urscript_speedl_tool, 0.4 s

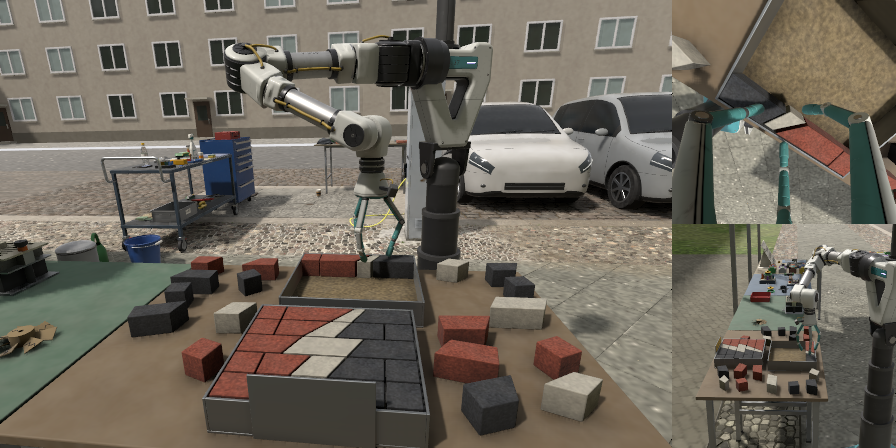R 81 328 855, 0 100 -1, -100 0 1, 69, tips 0 -41 199, 33 19 200, -38 22 199. Base. Camera 404, -1 28 96, 100 2 0

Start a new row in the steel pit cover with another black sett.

speedl(in_tool([0.079, -0.204, -0.012, 0.01, 0.00, -0.38]), a=5)
rq_move(147)
set_thumb([0.000, 0.003, 0.001])
set_index([0.000, 0.000, 0.000])
set_middle([0.012, -0.006, 0.002])
set_base([0.000, 0.000, 0.000])
